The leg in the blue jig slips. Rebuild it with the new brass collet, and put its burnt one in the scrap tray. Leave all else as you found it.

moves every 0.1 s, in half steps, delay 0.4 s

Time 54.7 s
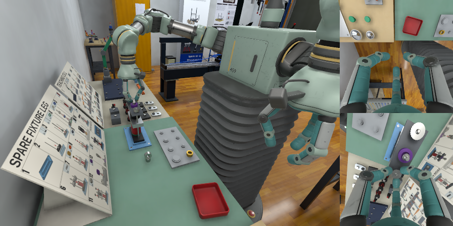C530 R462577414503600492401502488023t500481647i517509646m482510646e481504485 L559549308500600501421500561036t500526646i522487647m478487647e623504282

R501498501504638490500t500498500i501501500
R501498501504638490500
R503498503504638490500
R501498504504636490500i500501500m499500500
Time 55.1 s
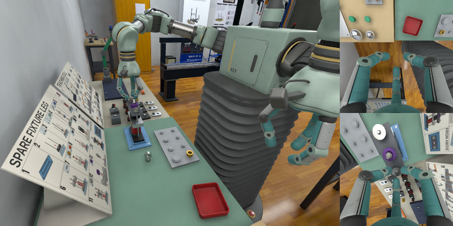C530 R462575414503600493425507566025t500480646i518510646m482510646e481504485 L559549308500600501421500561036t500526646i522487647m478487647e623504282

R503498503504636490500m499500500
R501498501504636490500
R501498501504638490500m500500501
R503498503504638490500
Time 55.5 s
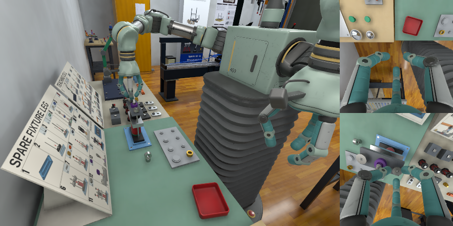C530 R462575414503600493502507600027t500478646i519510646m482511646e481506485 L559549308500600501421500561036t500526646i522487647m478487647e623504282

R503498503503638492500
R503498503504636490500
R500498503504636490500
R500498503504636490500
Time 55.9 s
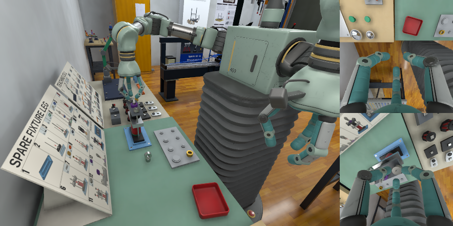C530 R462575414503600493577502564028t500478646i519511646m481511646e481508486 L559549308500600501421500561036t500526646i522487647m478487647e623504282

R501498501504638490500
R503500503504638490500
R501504501504638490500e497518497
R503510503504636490500
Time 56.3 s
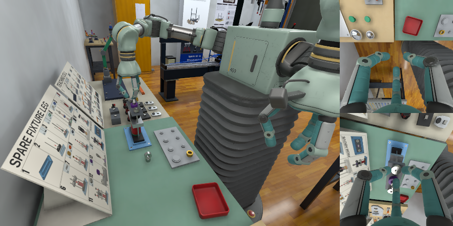C530 R462575414503600493599496485027t500478646i519511646m481511647e480511486 L559549308500600501421500561036t500526646i522487647m478487647e623504282

R501514501504636490500
R503518503503630492500
R500512503502590493500
R500504503500544497500
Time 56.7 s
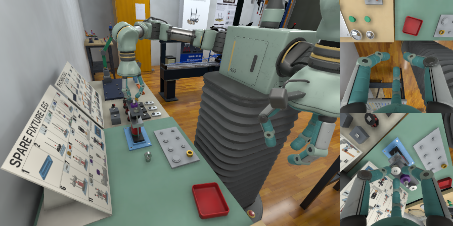C530 R462576414503600493552492415027t500478646i519511646m481511647e480515486 L559549308500600501421500561036t500526646i522487647m478487647e623504282

hold
R503498503500502500500
hold
hold
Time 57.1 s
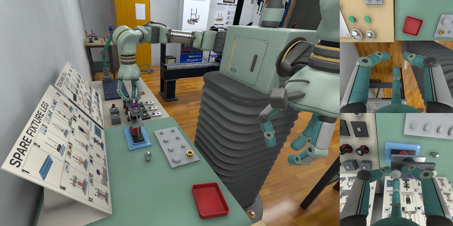C530 R462578414503600493485493401027t500478646i519511646m481511647e480519486 L559549308500600501421500561036t500526646i522487647m478487647e623504282

Rt500504501i497498501m504498500
Rm505498500
Rt500505500i496498500m505498500
Rt500503498i497498498m504498498
Rt500507496i492495495m509495495
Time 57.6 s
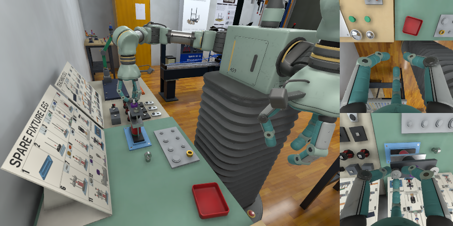C530 R462578414503600493483493402026t500479647i518511646m482510647e480519487 L559549308500600501421500561036t500526646i522487647m478487647e623504282

Rt500510495i488493494m513492493
R503498503500492500500i489494494m512492493
R503496503499454504500
R503496503496412507500
R503496503496382510500i491493495
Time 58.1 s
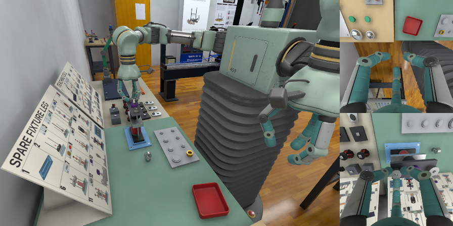C530 R462578414503600493483493402019t500482646i515509646m485509647e480519487 L559549308500600501421500561036t500526646i522487647m478487647e623504282

R500496503496372510500
R501496501496370510500t500511495i490492494m514492492
R501496501496370510500t500512494i488491493m515491491
R501496501496370510500t500514493i487490492m517490490
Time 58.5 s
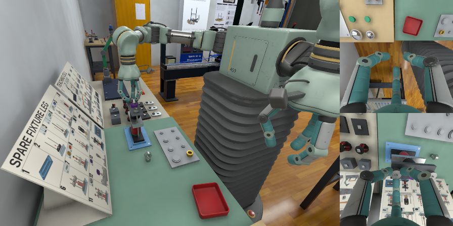C530 R462579414503600493517492402019t500482646i514509646m485508646e480517487 L559549308500600501421500561036t500526646i522487647m478487647e623504282

R501496501496370510500
R501496501496370510500
R501496501496370510500
R501496501496370510500t500509496i493493496m511493494
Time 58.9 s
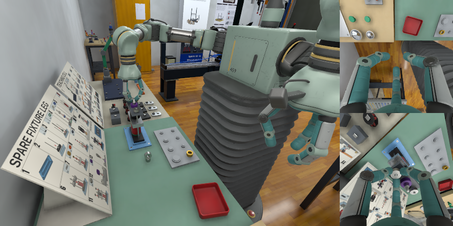C530 R462579414503600493583493445018t500482646i514509645m485508646e480514486 L559549309500600501421500561036t500526646i522487647m478487647e623504282

R501496501496370510500t500511495i491492495m513492492
R501496501496370510500t500512494i489491494m515490491
R501496501494370508500t500514493i487490493m516489490
R503496500494370508500
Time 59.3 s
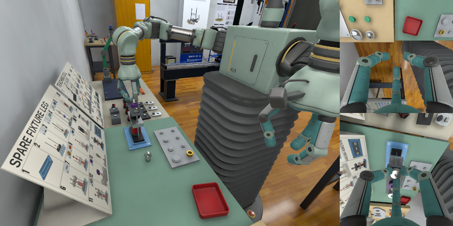C530 R462579414503600493598498522018t500482646i514509645m485509646e480511486 L559549309500600501421500561036t500526646i522487647m478487647e623504282

R503496500494370508500
R503496500494370511500
R503496500496370510500
R503496500496370510500
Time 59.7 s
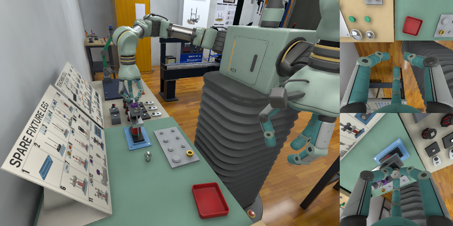C530 R462579414503600493551504586018t500482646i514508645m485508646e481509485 L559549309500600501421500561036t500526646i522487647m478487647e623504282

R503496500496370510500
R504496501494370508500
R504496501494370508500
R504496501494370508500
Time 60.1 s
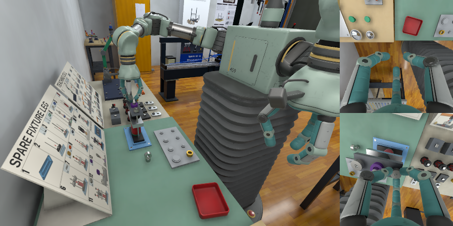C530 R462579414503600493473507596018t500482646i514508645m486508646e481506485 L559549309500600501421500561036t500526646i522487647m478487647e623504282

R504496501496370510500
R504496501496368510500
R504496501497376508500
R504496501497414506500
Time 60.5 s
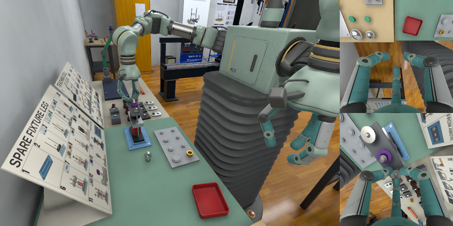C530 R462578414503600493412506546018t500482646i515508645m486508646e481505485 L559549309500600501421500561036t500526646i522487647m478487647e623504282

hold
Ri488490493m515488491
hold
R501496501500500500500
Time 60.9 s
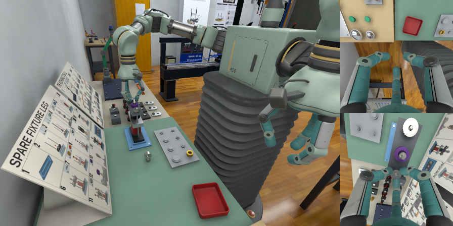C530 R462578414503600493405501470018t500482646i515508646m486508646e481503484 L559549309500600501421500561036t500526646i522487647m478487647e623504282

hold
Rt500512494i490491494m512490492
Rt500514493i489490493m514489491
R503496503500502500500t500511495i491492495m511491493
R503494503500516497500t500504498i497497498m504497498
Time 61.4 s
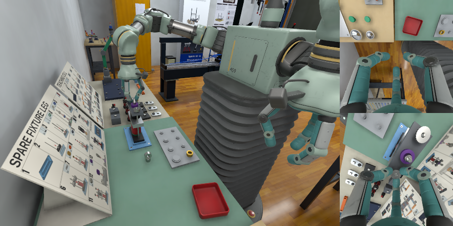C530 R462578414503600493408500460018t500482646i515508646m485508646e481503484 L559549309500600501421500561036t500526646i522487647m478487647e623504282

R503492503500536497500t500499500i501501500m499500500
R503488503503574494500t500498500i502501500m498501500
R504482501503606492500t500498500i502501500m498500500e501494496
R503480503504628490500i501501500
R501482501504636490500i501501500
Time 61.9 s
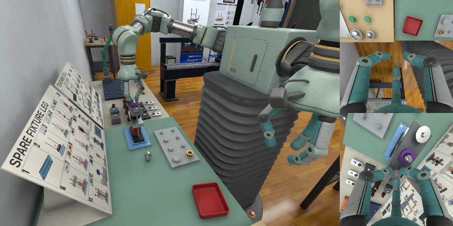C530 R462578414503600493406501465020t500481647i515508646m485509646e481503484 L559549308500600501421500561036t500526646i522487647m478487647e623504282

R500488503504638490500t500499500i501501500m499501500
R500494503504638490500
R501498504504636490500i501501500m499501500
R503498503504636490500
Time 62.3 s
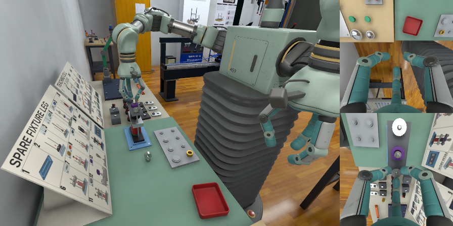C530 R462576414503600493404505529024t500479647i517510646m483509646e482502484 L559549308500600501421500561036t500526646i522487647m478487647e623504282

R503498503504636490500
R503498503504638490500
R501498501504638490500m499501500
R500498503504638490500
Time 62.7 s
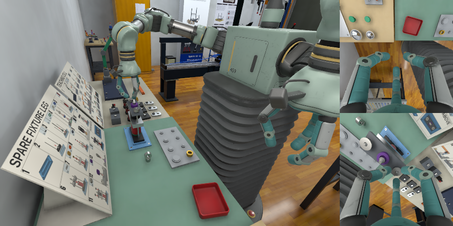C530 R462575414504600493460508591026t500478647i518510646m482510646e482504485 L559549308500600501421500561036t500526646i522487647m478487647e623504282

R501498501504636490500
R501498504504636490500
R503498503504636490500
R503498503504638490500
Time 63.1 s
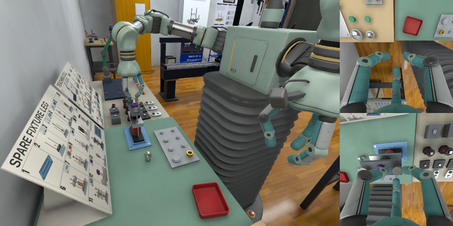C530 R462575414504600493543505590027t500478647i519511646m481511646e481506485 L559549308500600501421500561036t500526646i522487647m478487647e623504282

R501498501504638490500
R503498503504638490500
R500498503504636490500
R503498503504636490500
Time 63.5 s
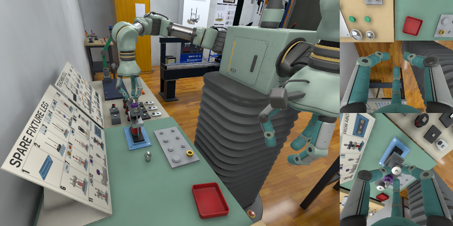C530 R462575414503600492596499527028t500478647i519511646m481511646e481509486 L559549308500600501421500561036t500526646i522487647m478487647e623504282

R501504501504638490500
R503510503504638490500e496520493
R500516503504638490500
R500516503504628490500
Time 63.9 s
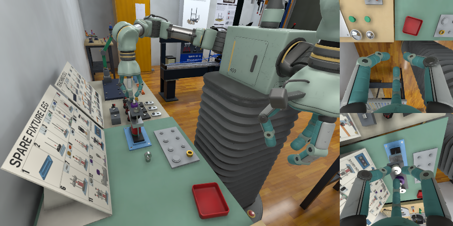C530 R462575414503600492583493445028t500478647i519511646m481511646e480512486 L559549308500600501421500561036t500526646i522487647m478487647e623504282

R501510501502590493500
R503504503
hold
hold
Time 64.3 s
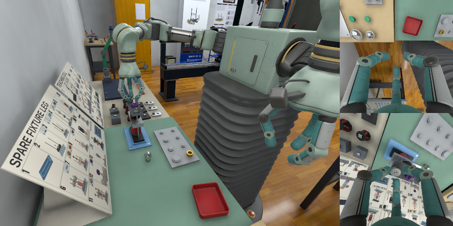C530 R462577414503600493512493401028t500478647i519511646m481511646e480516486 L559549308500600501421500561036t500526646i522487647m478487647e623504282

R501498501500500500500
Rt500504500i497498500m503498500
Rt500505500
Rt500505500i497498500m504498500
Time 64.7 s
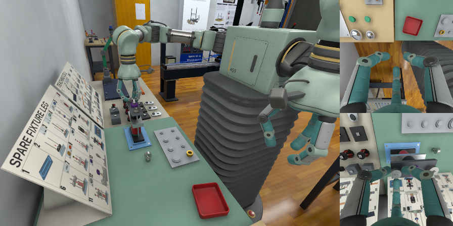C530 R462578414503600492483493402028t500478647i519511646m481511646e480518487 L559549308500600501421500561036t500526646i522487647m478487647e623504282

Rt500500499i497498500m504498500
Rt500504498i497498498m503498498
Rt500510496i490494495m509494495
R501498501500492500500t500512495i488493493m511494493
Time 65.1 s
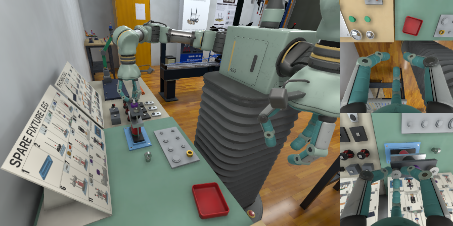C530 R462578414503600493483493402022t500481647i516509646m483510646e480518487 L559549308500600501421500561036t500526646i522487647m478487647e623504282

R501498501499456504500i489494494m511494494
R501498501496412507500
R501498501496382510500t500510496i490494495
R500496503496372510500t500511495i488493494m512493494
R501496501496370510500t500512494i487492492m514492492
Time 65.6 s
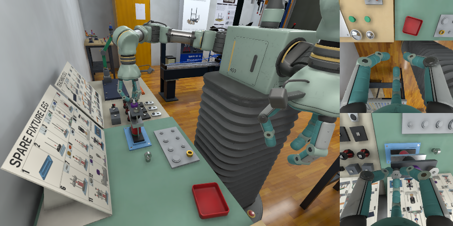C530 R462578414503600493491493401019t500482646i515508646m485509646e480517486 L559549309500600501421500561036t500526646i522487647m478487647e623504282

R501498501496370510500t500514493i485491491m516491491
R500496500496370510500
R500496500496370510500i486491492
R503496500496370510500t500513494
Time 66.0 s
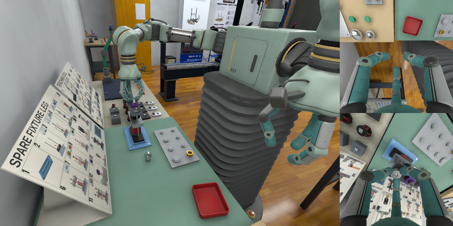C530 R462578414503600493562492422018t500483646i514509645m485509646e480514486 L559549309500600501421500561036t500526646i522487647m478487647e623504282

R503496500496370510500
R503496500496370510500
R503496500496368510500
R503496500496368510500
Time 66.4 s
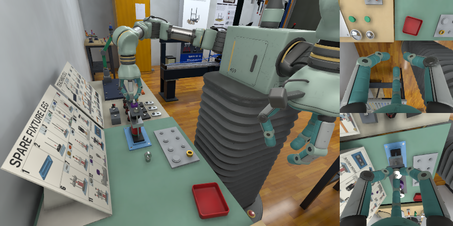C530 R462578414503600493600496491018t500483646i514508645m485509646e480511486 L559549309500600501421500561036t500526646i522487647m478487647e623504282

R503496500494370508500
R503496500494370508500
R504496501494370508500
R504496501496370510500
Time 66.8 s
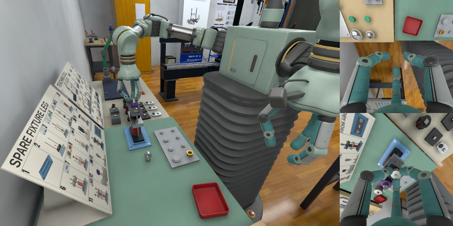C530 R462578414503600493575502567018t500483646i514508645m485509646e481509485 L559549309500600501421500561036t500526646i522487647m478487647e623504282

R504496501496370510500
R504496501496370510500
R503496503494370508500t500514493i486493493m516490491
R501496501494370508500
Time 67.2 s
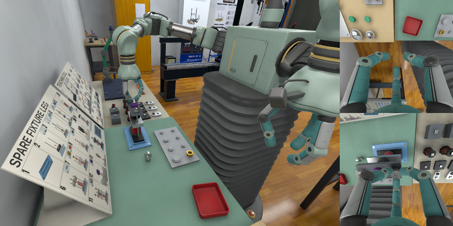C530 R462578414503600493503507600018t500483646i514508645m485509646e481507485 L559549309500600501421500561036t500526646i522487647m478487647e623504282

R501496501496370510500
R503496503496370510500
R503496503496370510500
R503496503494370508500
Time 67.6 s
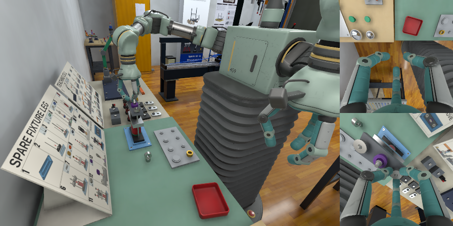C530 R462578414503600493429507570018t500483646i514508645m485508645e481505485 L559549308500600501421500561036t500526646i522487647m478487647e623504282

R503496503496378507500
R501496504497414506500
Ri486491492m516491491
Rt500511495i488492494m513492493
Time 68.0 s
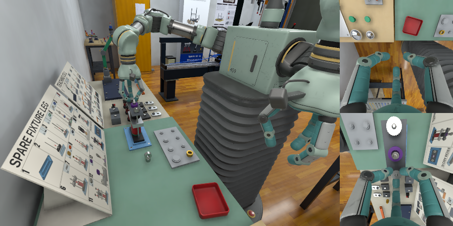C530 R462578414503600493400503497018t500483646i514509645m485508645e481504484 L559549308500600501421500561036t500526646i522487647m478487647e623504282

Rt500509496i491494496m511494495
Ri490494495
R501496501500502500500t500507497i492496496m508495496
R501496501499516499500t500503499i497498499m503498499e500496494
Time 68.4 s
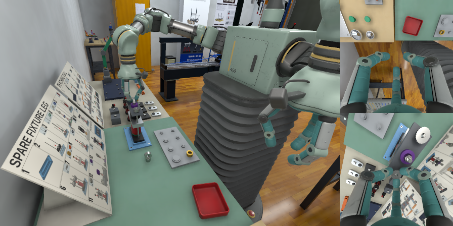C530 R462578414503600493408500460018t500483646i515508646m485509645e482503484 L559549308500600501421500561036t500526646i522487647m478487647e623504282

R503494503500536497500t500499500i501500500m499500500
R501488504503572494500t500498500i502501500m498501500
R503484503503606492500t500498499i501502499
R501482501504628490500
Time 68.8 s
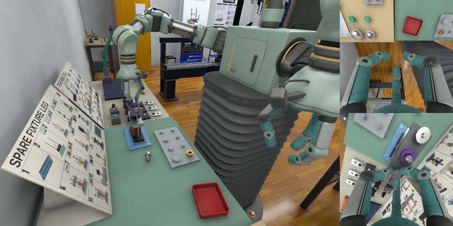C530 R462578414503600493407500463019t500482647i515508646m484509646e482503484 L559549308500600501421500561036t500526646i522487647m478487647e623504282

R501484501504636490500t500499500
R501488504504636490500t500499500i501501500
R500492503503636492500i501501501m499500501
R501496504504638490500t500499500i501501501m499501501
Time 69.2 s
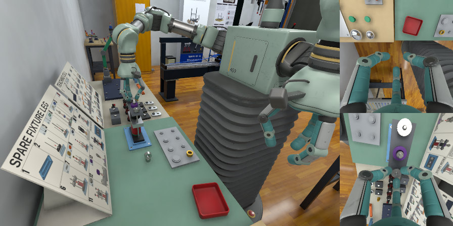C530 R462576414503600493402505519024t500480646i517510646m483510646e482502484 L559549308500600501421500561036t500526646i522487647m478487647e623504282

R503498503504638490500
R501498501504638490500i501500500
R501498501504636490500m499500500
R501498504504638490500
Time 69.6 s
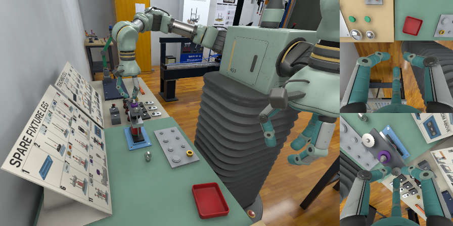C530 R462575414503600493450508586026t500479646i518511646m482510647e482503485 L559549308500600501421500561036t500526646i522487647m478487647e623504282

R501498504504638490500
R503498503504638490500
R501498501504636490500
R501498501503636492500
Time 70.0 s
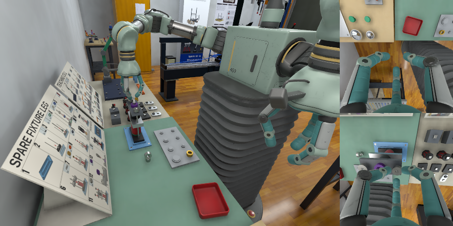C530 R462575414503600493533506594027t500478646i519511646m481511647e481505485 L559549308500600501421500561036t500526646i522487647m478487647e623504282

R501498501504636490500
R503498503504638490500e497510497
R503498503504638490500
R503498503504638490500
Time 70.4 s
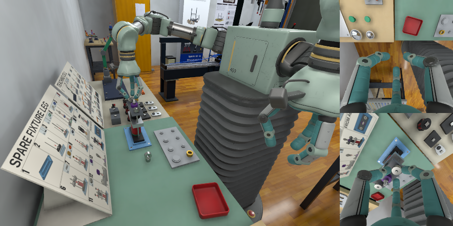C530 R462575414503600493593500537028t500478646i519511646m481511647e481507486 L559549308500600501421500561036t500526646i522487647m478487647e623504282

R501500501504636490500
R500504503504636490500
R500510503504636490500
R501514501504638490500
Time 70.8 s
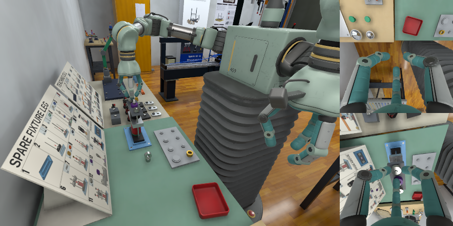C530 R462575414503600493588494454028t500478646i519511646m481511647e481509486 L559549308500600501421500561036t500526646i522487647m478487647e623504282

R503514503503630492500
R503510503502590493500
R501504504500544497500
hold
